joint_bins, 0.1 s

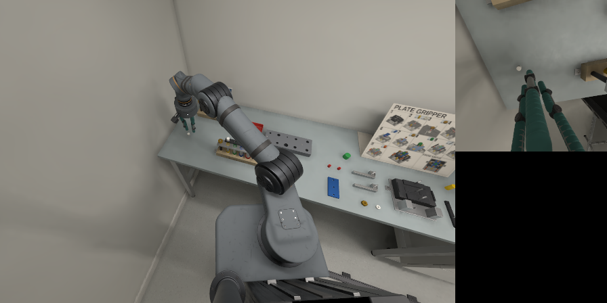R joints -4 -34 68 47 -20 71 9, 635 340 101, 7 5 -100, 17 -98 -4, 32. Torso joints 855. Camera 9 166 825, 54 -2 -84, -5 -100 0

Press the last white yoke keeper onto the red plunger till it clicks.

121 136 138 118 129 125 128 64 128
